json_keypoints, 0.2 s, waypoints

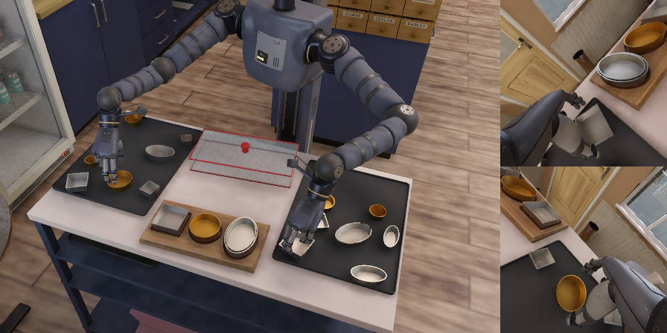R 738 -139 70, 0 0 -100, 83 56 0, 88, tips 15 -5 124, 24 98 125, 6 98 125, -10 40 66, -22 39 60. L 595 452 54, 0 0 -100, -100 -3 0, 84, tips 15 3 125, 24 -97 126, 6 -96 125, -10 -40 66, -22 -39 59. Base. Camera 1306 816 1039, -59 -44 -68, -61 79 2
{"right": {"points": [738.7, -138.7, 189.9, 693.6, -168.7, 70.0, 783.1, -108.4, 69.9], "thumb": [15.2, -4.6, 124.3], "index": [24.0, 98.2, 125.3], "middle": [6.4, 98.4, 125.3], "ring": [-10.1, 40.1, 65.9], "little": [-21.7, 38.8, 59.7]}, "left": {"points": [595.4, 451.7, 174.2, 542.8, 450.6, 54.4, 647.1, 453.6, 54.0], "thumb": [14.6, 2.8, 124.8], "index": [23.7, -96.5, 125.7], "middle": [6.4, -96.5, 125.4], "ring": [-10.0, -39.9, 65.9], "little": [-21.7, -38.7, 59.4]}, "base": [0.0, 0.0, 0.000]}

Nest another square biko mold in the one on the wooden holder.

{"right": {"points": [739.6, -138.1, 189.9, 694.5, -168.1, 70.0, 784.1, -107.8, 69.8], "thumb": [15.3, -4.6, 124.3], "middle": [6.3, 98.3, 125.3], "ring": [-10.2, 40.0, 65.6], "little": [-21.4, 38.7, 59.7]}, "left": {"points": [593.9, 453.4, 152.9, 544.9, 451.9, 32.7, 643.9, 455.7, 33.2], "thumb": [14.6, 0.3, 124.8], "index": [23.7, -93.0, 125.7], "middle": [6.4, -92.0, 125.4], "ring": [-10.2, -40.2, 65.6], "little": [-21.5, -38.6, 59.5]}, "base": [0.0, 0.0, -0.001]}
